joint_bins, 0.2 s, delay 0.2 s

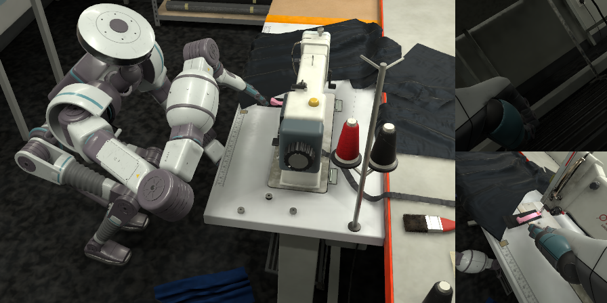R joints 139 37 -59 128 90 -100 56, 586 -14 863, -15 -10 -98, 81 56 -18, 35, tips 72 128 92, 38 177 119, 6 190 126. L joints 67 15 -43 52 102 18 -66, 904 135 77, 51 -4 -86, -86 8 -51, 0, tips 20 -58 149, 31 -67 155, 6 -65 154. Torso joints 83. Base. Camera 1013 -1305 1881, -24 71 -66, 96 28 -5

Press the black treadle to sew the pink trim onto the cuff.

128 128 128 128 128 128 128 76 128 128 128 128 128 128 128 128 128 128 128 128 128 128 128 128 0 128 128 128 129 127 128 128 128 128 128 128 128 128
